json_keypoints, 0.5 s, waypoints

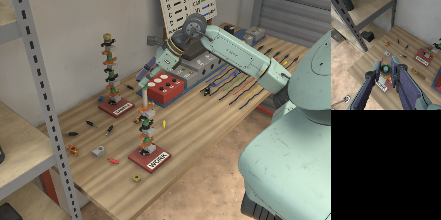R 772 -37 1076, 41 49 -77, 76 -65 0, 21. Base. Camera -7 503 1674, 62 -50 -61, -63 -78 0
{"arm": {"points": [722.8, -96.0, 1168.3, 756.7, -23.6, 1076.5, 788.2, -50.2, 1076.4]}, "base": [0.0, 0.0, 0.000]}

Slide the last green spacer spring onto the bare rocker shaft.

{"arm": {"points": [722.9, -96.0, 1097.5, 757.9, -24.5, 1005.7, 787.2, -49.2, 1005.6]}}
